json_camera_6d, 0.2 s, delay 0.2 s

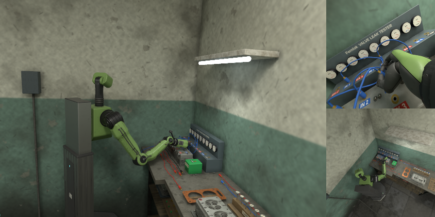R 197 309 1840, 30 31 90, 94 6 -34, 1, tips 17 35 106, 19 57 109, 6 46 62, -10 44 55. Base. Camera 1513, 5 -99 -16
{"arm": {"position": [0.197, 0.309, 1.840], "rotation": [0.158, -0.947, 0.278, 0.940, 0.059, -0.335], "gripper": 0.001, "thumb": [0.017, 0.035, 0.106], "index": [0.019, 0.057, 0.109], "middle": [0.006, 0.046, 0.062], "ring": [-0.010, 0.044, 0.055]}, "base": [0.000, 0.000, 0.000]}

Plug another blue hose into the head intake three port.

{"arm": {"position": [0.197, 0.309, 1.840], "rotation": [0.158, -0.948, 0.277, 0.941, 0.060, -0.333], "gripper": 0.000, "thumb": [0.019, 0.048, 0.099], "index": [0.022, 0.042, 0.100], "middle": [0.006, 0.046, 0.062], "ring": [-0.010, 0.044, 0.054]}, "base": [0.000, 0.000, 0.000]}
